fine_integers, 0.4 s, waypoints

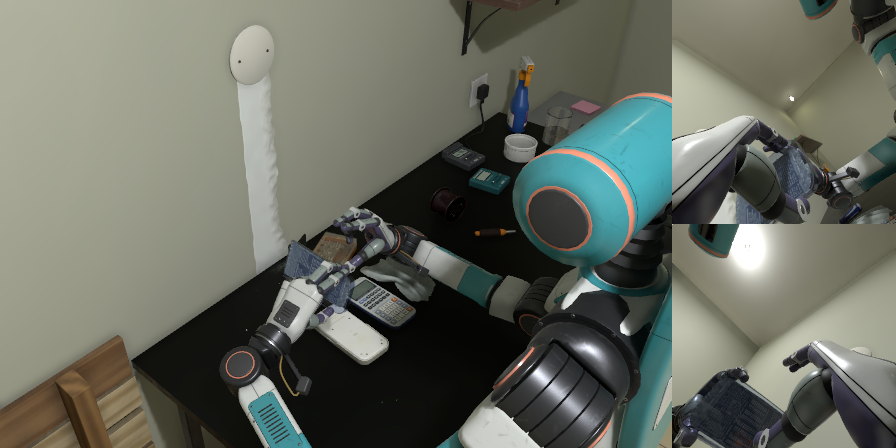R 555 -47 197, 15 99 0, 1 0 100, 92, tips 15 -6 122, 24 100 120, 6 101 123, -9 31 78, -18 32 70. L 508 32 167, 10 -94 -33, 4 34 -94, 72, tips 15 -3 123, 24 -91 123, 7 -91 123, -8 -28 65, -17 -31 56. Camera -84 690 959, 54 -60 -59, -75 -66 -1
55496,-4713,19657,1645,21507,21449,9171,1510,-624,12246,2368,9973,12038,635,10120,12304,-863,3129,7844,-1814,3250,7012,50801,3247,16743,-353,24844,-17499,7249,1506,-327,12261,2408,-9064,12259,677,-9087,12291,-761,-2785,6455,-1679,-3073,5636

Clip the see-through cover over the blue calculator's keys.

55509,-3834,19557,1657,21521,21446,9259,1499,-664,12240,2362,10002,12088,630,10141,12301,-868,3159,7731,-1796,3274,7072,51190,1836,19078,-1066,22268,-20901,5787,1691,-3939,11610,2265,-7046,12338,589,-7255,12045,-780,-2785,6426,-1639,-3073,5678
